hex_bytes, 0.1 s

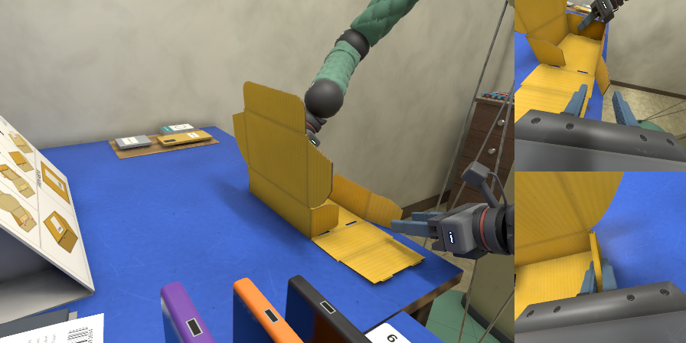R 38 306 698, -57 74 -35, -52 0 85, 8. L 274 307 501, -47 43 77, 85 1 52, 46. Base. Camera 1145, 1 40 92, 100 -3 0

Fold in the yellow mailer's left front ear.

800800800800800800FFF80B8E582B80080080093D800800800
